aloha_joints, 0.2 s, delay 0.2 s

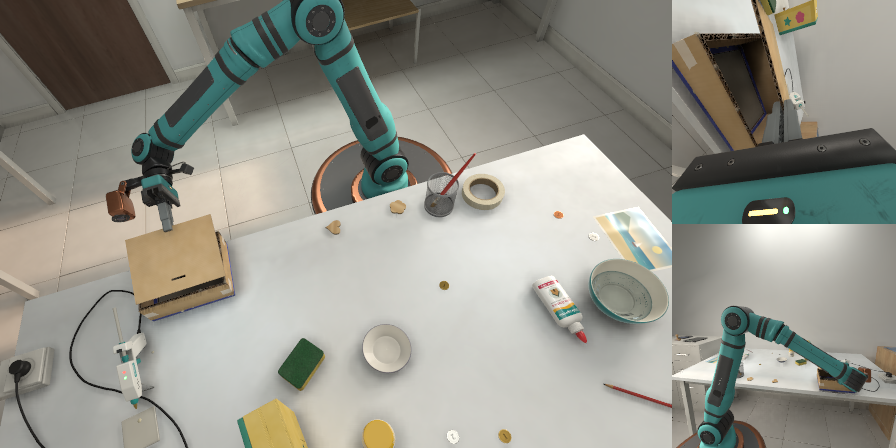R joints 74 12 109 76 80 -30, 448 -590 147, 93 24 -29, 28 7 96, 3. Base. Camera 998 -122 890, -56 -5 -82, 5 99 -10
[1.298, 0.217, 1.899, 1.328, 1.400, -0.523, 0.03, 0.000, 0.000, 0.000]

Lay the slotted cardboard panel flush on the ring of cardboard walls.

[1.298, 0.224, 1.891, 1.330, 1.395, -0.522, 0.00, 0.000, 0.000, 0.000]
